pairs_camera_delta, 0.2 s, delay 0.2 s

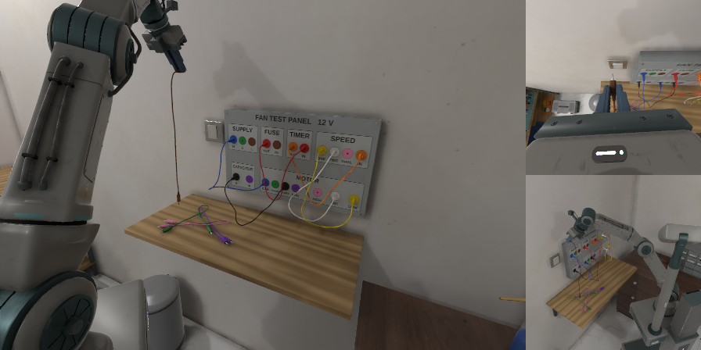R -270 -348 788, 18 54 82, 94 15 -30, 10. Base. Camera 487, 2 -94 -34

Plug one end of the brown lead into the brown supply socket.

position x=+0 y=+0 z=+0 grip=-10 | base forward=+0 left=+0 turn_left=+0.0
